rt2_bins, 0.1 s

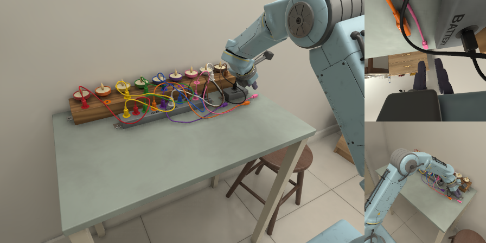R 645 -175 851, 10 -64 -76, 99 15 0, 18. Base. Camera 91 419 1244, 71 -38 -60, -45 -89 2

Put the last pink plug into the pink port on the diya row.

0 128 123 124 137 129 127 255 128 128 128
